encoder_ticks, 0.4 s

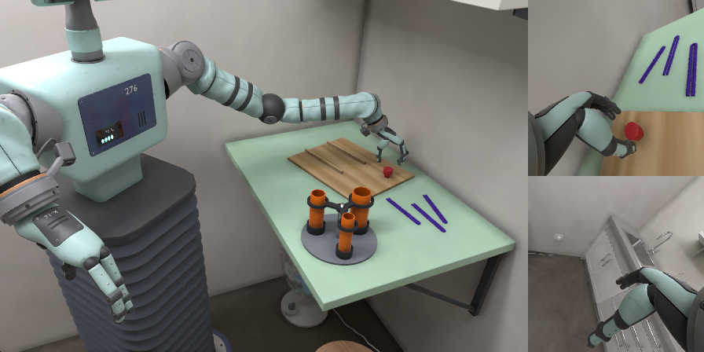R joints 49 94 -23 120 108 -91 71, 444 -342 358, 0 0 -100, 100 0 0, 81, tips 13 -10 103, 18 89 104, 3 90 105. L joints 29 46 21 52 54 -71 12, 510 638 71, 0 -1 -100, -91 -42 1, 49, tips 12 -8 104, 20 -70 106, 5 -70 105. Torso joints 310. Base. Camera 790 -504 721, -47 70 -54, 84 55 -1
2602,3113,1788,3409,3282,1013,2853,81,13,-10,103,18,89,104,3,90,105,2378,2572,2281,2643,2660,1243,2189,49,12,-8,104,20,-70,106,5,-70,105,310,0,0,2048

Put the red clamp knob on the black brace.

2603,3113,1788,3408,3282,1012,2853,81,13,-10,103,18,89,104,3,90,105,2378,2569,2278,2632,2655,1258,2180,46,12,-11,104,20,-67,106,5,-68,106,310,0,0,2048
